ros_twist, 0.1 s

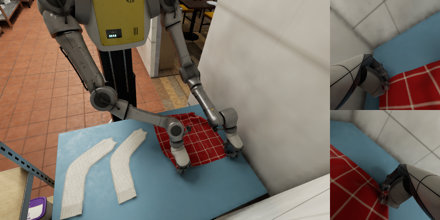R 672 72 857, 0 0 -100, 100 -7 0, 11, tips 16 33 135, 25 60 136, 6 61 135, -11 60 132. L 725 355 854, 1 0 -100, -99 -14 -1, 2, tips 18 -46 130, 24 -62 133, 6 -66 134, -11 -65 131. Base. Camera 872 -219 1642, -54 38 -75, 48 87 10

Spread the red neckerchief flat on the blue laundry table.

right_twist: {linear: {x: 0.000, y: 0.000, z: 0.000}, angular: {x: 0.00, y: 0.00, z: 0.00}}
right_gripper: {position: 0.001}
right_thumb: {thumb_x: 0.002, thumb_y: 0.013, thumb_z: 0.001}
right_index: {index_x: 0.000, index_y: -0.017, index_z: 0.001}
right_middle: {middle_x: 0.000, middle_y: -0.016, middle_z: 0.000}
right_ring: {ring_x: 0.000, ring_y: -0.018, ring_z: 0.000}
left_twist: {linear: {x: 0.000, y: 0.000, z: 0.000}, angular: {x: 0.00, y: 0.00, z: 0.00}}
left_gripper: {position: 0.000}
left_thumb: {thumb_x: 0.000, thumb_y: 0.000, thumb_z: 0.000}
left_index: {index_x: 0.000, index_y: 0.015, index_z: 0.001}
left_middle: {middle_x: 0.000, middle_y: 0.000, middle_z: 0.000}
left_ring: {ring_x: 0.000, ring_y: 0.011, ring_z: 0.000}
cmd_vel: {linear: {x: 0.000, y: 0.000}, angular: {z: 0.00}}
